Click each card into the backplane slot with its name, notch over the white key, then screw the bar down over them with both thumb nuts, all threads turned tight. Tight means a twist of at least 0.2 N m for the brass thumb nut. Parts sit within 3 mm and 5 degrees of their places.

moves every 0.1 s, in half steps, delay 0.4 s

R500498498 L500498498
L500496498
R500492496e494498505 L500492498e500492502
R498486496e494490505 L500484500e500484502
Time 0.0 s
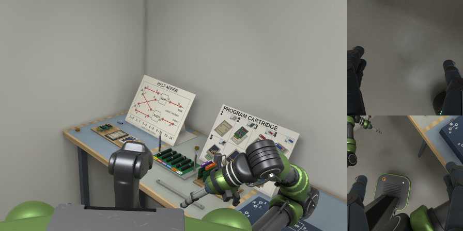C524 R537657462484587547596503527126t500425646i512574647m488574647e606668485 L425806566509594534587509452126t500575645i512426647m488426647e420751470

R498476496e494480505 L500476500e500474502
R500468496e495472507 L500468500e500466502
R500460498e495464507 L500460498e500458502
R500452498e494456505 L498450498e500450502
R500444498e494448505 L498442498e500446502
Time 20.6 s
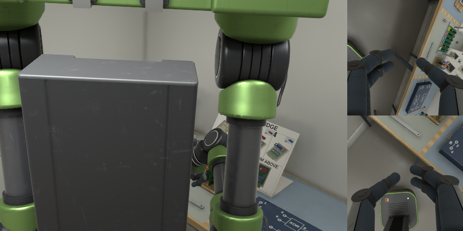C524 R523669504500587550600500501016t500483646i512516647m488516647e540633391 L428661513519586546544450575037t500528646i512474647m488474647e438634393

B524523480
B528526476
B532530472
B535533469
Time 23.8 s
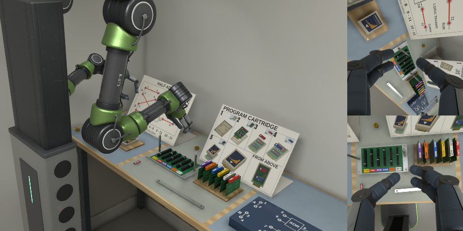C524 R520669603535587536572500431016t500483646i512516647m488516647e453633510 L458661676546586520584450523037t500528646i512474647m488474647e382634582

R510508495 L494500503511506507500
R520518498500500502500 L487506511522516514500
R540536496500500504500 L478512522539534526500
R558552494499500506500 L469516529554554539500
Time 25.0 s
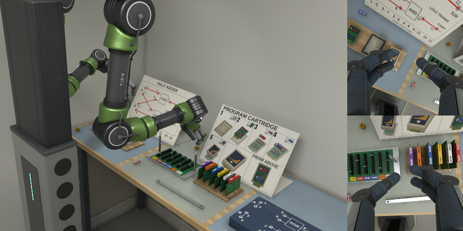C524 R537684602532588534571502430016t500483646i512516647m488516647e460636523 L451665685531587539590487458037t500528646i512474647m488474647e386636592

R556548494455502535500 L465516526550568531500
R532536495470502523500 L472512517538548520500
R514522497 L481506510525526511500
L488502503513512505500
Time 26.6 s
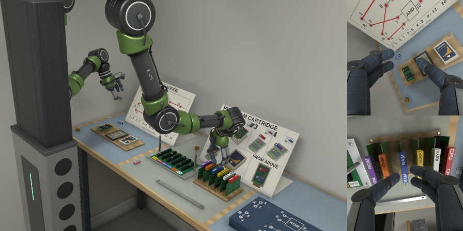C524 R560708600505600495570493429016t500483646i512516647m488516647e498632546 L440670695536574556513556418037t500528646i512474647m488474647e389637598

hold
R498508498
hold
hold
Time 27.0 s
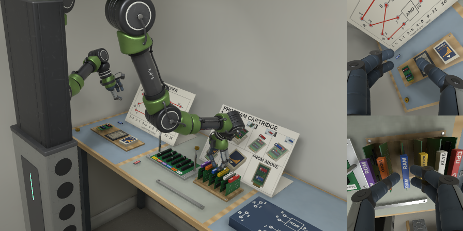C524 R560713600505600495571493430016t500483646i512516647m488516647e499632547 L440670695536574556513556418037t500528646i512474647m488474647e389637599

hold
R492484503506500495500
R483464508511500491500
R465430516522500484500
R450398523534498474500
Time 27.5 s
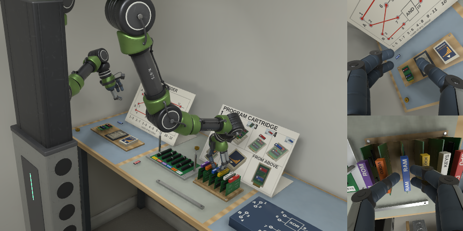C524 R560714600505600495571493430016t500483646i512516647m488516647e500631548 L440670695536574556513556418037t500528646i512474647m488474647e389637598

R435372531543498469500
R424360540547498465500
R410368558543498467500
R397392577535498474500
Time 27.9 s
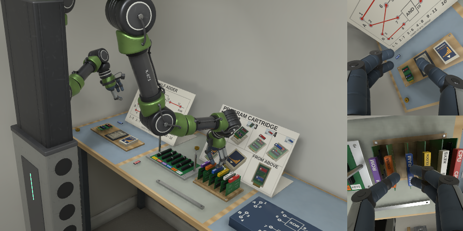C524 R558708602510599502571494429016t500483646i512516647m488516647e494633545 L440670695536575556513556418037t500528646i512474647m488474647e389637598

R390438598519500486500
R389486612500500500500
R397540615478502516500
R411580614459504528500
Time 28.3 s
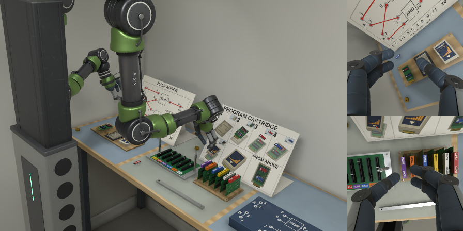C524 R546687610528593525571498429016t500483646i512516647m488516647e476637533 L440670695536574556514556418037t500528646i512474647m488474647e389637598

R428604602445504536500
R443608588443504536500
R460592560457502527500
R475570533474502517500
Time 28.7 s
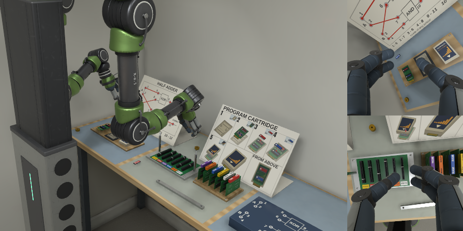C524 R529686627527593523570497429016t500483646i512516647m488516647e473637532 L440670695536574556513556418037t500528646i512474647m488474647e389637599

R487542511
hold
hold
hold
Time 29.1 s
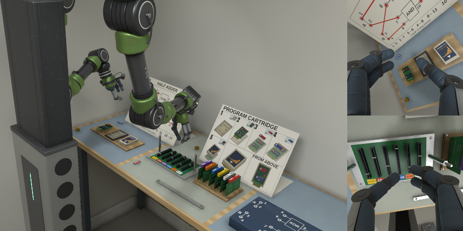C524 R520703640511599495570489429016t500483646i512516647m488516647e485633554 L440670696536575556513556418037t500528646i512474647m488474647e389637599

hold
hold
hold
hold
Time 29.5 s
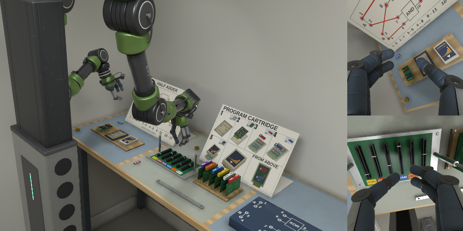C524 R519707641508599492570488430016t500483646i512516647m488516647e487632559 L440670695536574556513556418037t500528646i512474647m488474647e389637598

hold
R500498498
hold
hold
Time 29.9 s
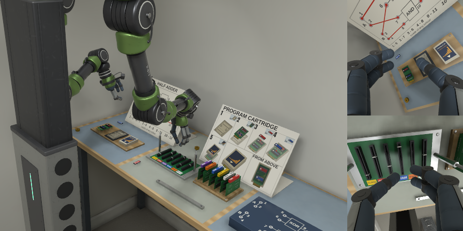C524 R519707641508599492570488430016t500483646i512516647m488516647e487632559 L440670695536575556513556418037t500528646i512474647m488474647e389637599

R509494489510498497500
R520486476521498492500
R537474452541498486500
R555464430556498480500
R573460410564496475500
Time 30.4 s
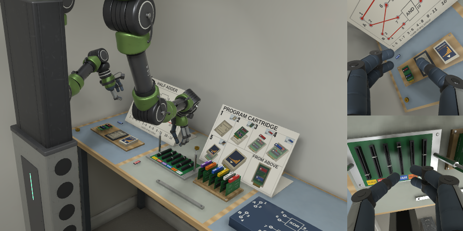C524 R519707641508599492570488430016t500483646i512516647m488516647e487632559 L440670695536574556513556418037t500528646i512474647m488474647e389637598

R590460396559498472500
R601470391540498476500
R605486390516500482500
R608504394486502497500
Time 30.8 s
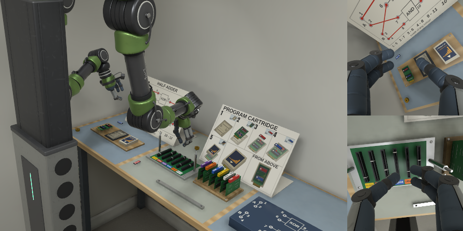C524 R524704636514599510570497429016t500483646i512516647m488516647e482635547 L440670695536575556513555418037t500528646i512474647m488474647e389637598

R606520398461502514500
R599530409445504530500
R588536420437504537500
R564534441447504534500
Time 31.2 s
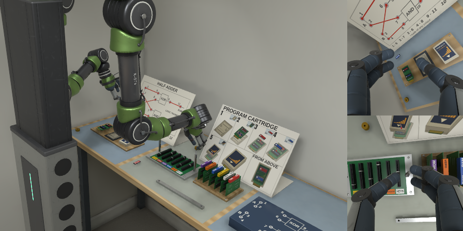C524 R540699620526590534572506431016t500483646i512516647m488516647e474637533 L440670695536574556514556418037t500528646i512474647m488474647e389637599

R540528460462502524500
R518518478
hold
hold
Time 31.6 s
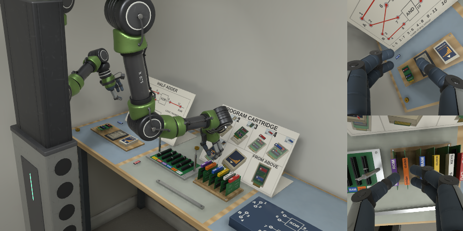C524 R556704606515598512571498429016t500483646i512516647m488516647e488635541 L440670695536574556513556418037t500528646i512474647m488474647e389637599

R498500498498500500500
hold
hold
R500506500
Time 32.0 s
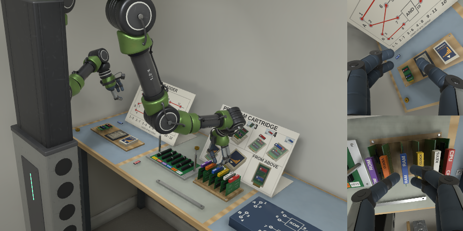C524 R561708600505600496571494429016t500483646i512516647m488516647e498632546 L440670695536574556513556418037t500528646i512474647m488474647e389637598

R498514502
R498524500
R498530500
R498530500
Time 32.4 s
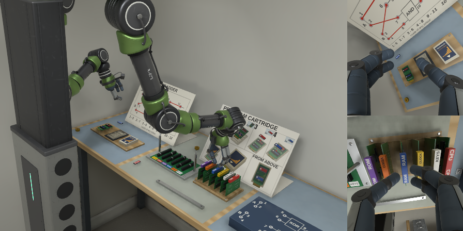C524 R561708600505600495571493430016t500483646i512516647m488516647e498632547 L440670695536574556513556418037t500528646i512474647m488474647e389637599

R498526498
hold
hold
hold
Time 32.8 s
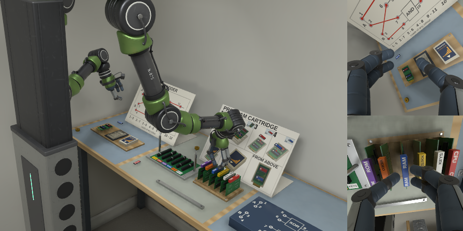C524 R561711600505600495571493429016t500483646i512516647m488516647e499632547 L440670695536574556513556418037t500528646i512474647m488474647e389637598

hold
hold
hold
Rt500505500i500495500m500495500
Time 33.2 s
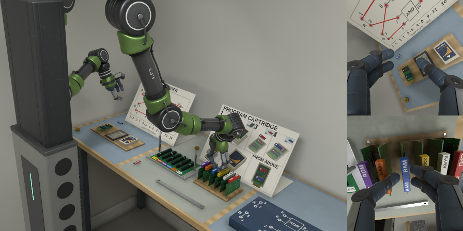C524 R561714600505600495571493430016t500483646i512516647m488516647e500631548 L440670695536574556513556418037t500528646i512474647m488474647e389637598

hold
Rt500505500i500495500m500495500
Rt500501500i500498500m500498500
Rt500514494i500490496m500490496
Rt500526485i500480490m500480490
Rt500534476i500472484m500472484
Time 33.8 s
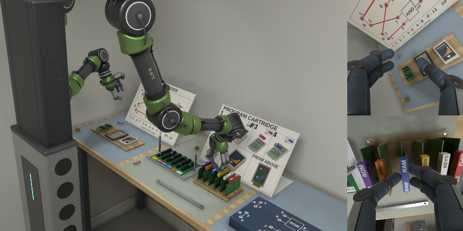C524 R561714600505600495571493430011t500486646i512513647m488513647e500631548 L440670695536574556513556418037t500528646i512474647m488474647e389637598

Rt500532478
R498490500i500472485m500472485
R498476500t500531480
R494454501504500496500
R484430504513500491500
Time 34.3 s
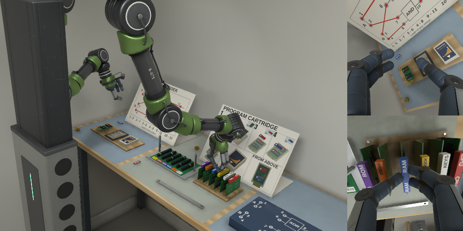C524 R561715600505600495571493430005t500490644i512512646m488512646e500631548 L440670695536574556513556418037t500528646i512474647m488474647e389637598

R469406509526500479500
R450384517543498467500
R429378532552498462500
R411386550552498462500
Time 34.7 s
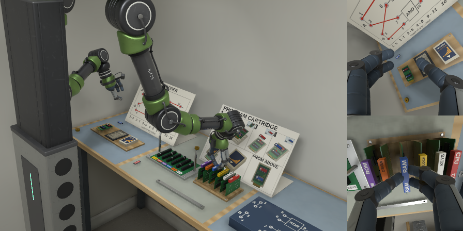C524 R560710601506600496571493429005t500490644i512512646m488512646e499632547 L440670695536574556513556418037t500528646i512474647m488474647e389637598

R399410571541498470500
R389440590528498479500
R388472604513498491500
R389500610500500502500
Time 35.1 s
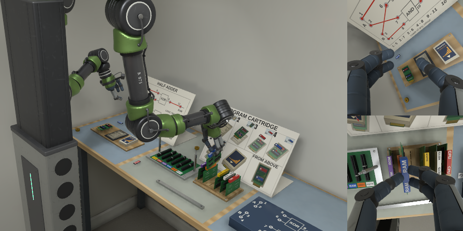C524 R553693605522596518570497429005t500489644i512511646m488512646e483636537 L440670695536574556513556418037t500528646i512474647m488474647e389637598

R399530611481502514500
R413562606462502524500
R434586597449504533500
R450598582441504536500
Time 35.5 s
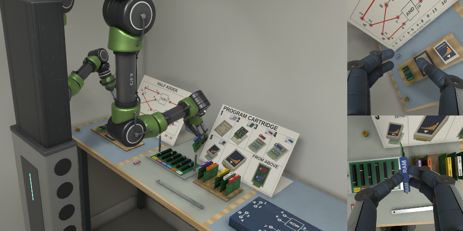C524 R536684619532589531571499429005t500489644i512511646m488512646e470637529 L440670695536574556514556418037t500528646i512474647m488474647e389637599

R468590560449504531500
R479570534466502522500
R489546513483500512500
R494524501
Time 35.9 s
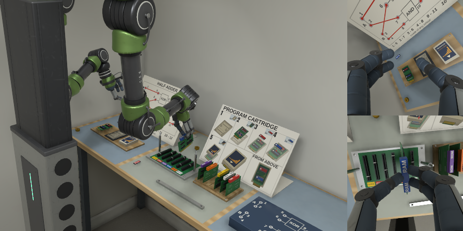C524 R523695636521597511570494429005t500489644i512511646m488512646e478637540 L440670695536574556513556418037t500528646i512474647m488474647e389637599

R498510496498500502500
hold
hold
hold
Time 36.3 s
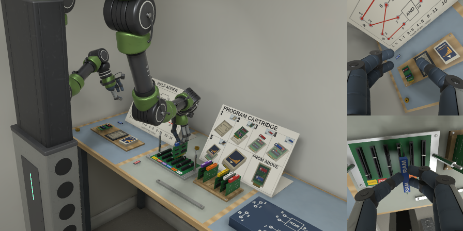C524 R519706642509599492570488430005t500489644i512511646m488512646e487632558 L440670696536575556513555418037t500528646i512474647m488474647e389637598

hold
hold
R498500498502500500500
R498502500
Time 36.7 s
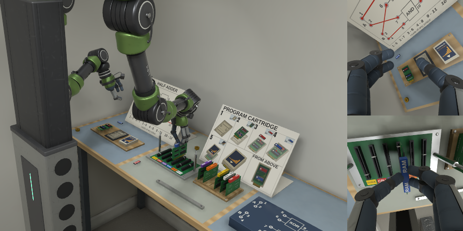C524 R519707641508599491570488430005t500489644i512511646m488512646e487631559 L440670695536574556513556418037t500528646i512474647m488474647e389637598

R498502500502500502500t500531481m500471484
R498504502502500502500
R500510500
R500516500
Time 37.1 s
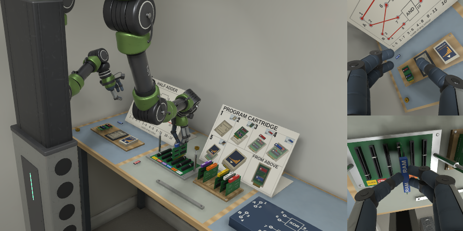C524 R519707641508599492570488430005t500489644i512511646m488512646e487632559 L440670695536574556513556418037t500528646i512474647m488474647e389637598

R500522498
R500526498
R498528496
R497528494
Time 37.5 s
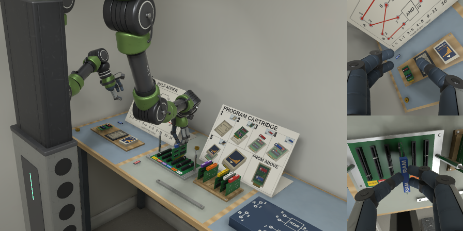C524 R519709642508599493570489430005t500489644i512511646m488512646e487631559 L440670695536574556513556418037t500528646i512474647m488474647e389637598

R497528492
R497534492t500532479m500473486
R497534492
R497532492
